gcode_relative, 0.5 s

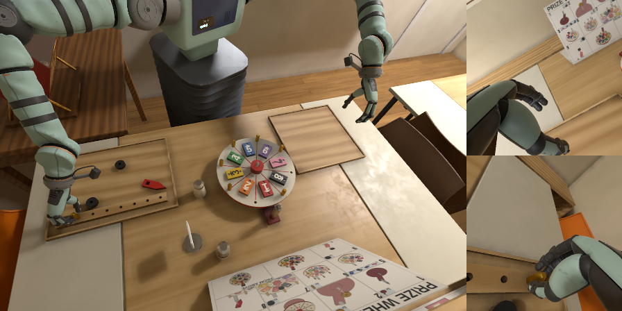R 341 -676 50, 0 0 -100, 55 -84 0, 16, tips 13 25 104, 18 53 105, 3 53 105. L 622 192 192, -7 -29 -96, -97 26 -1, 57, tips 13 -4 104, 18 -74 105, 4 -74 105. Base. Camera 765 -479 706, -40 39 -83, 62 78 7

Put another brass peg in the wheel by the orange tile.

T1 G91 G1 X0.0 Y0.0 Z0.0 A0.0 B0.0 C0.0 S0.0
T1 M100 (thumb) 0.2 0.4 1.1
T1 M100 (index) -0.9 -6.5 0.3
T1 M100 (middle) 0.0 -6.9 0.2
T2 G91 G1 X0.0 Y0.0 Z0.0 A0.0 B0.0 C0.0 S57.9
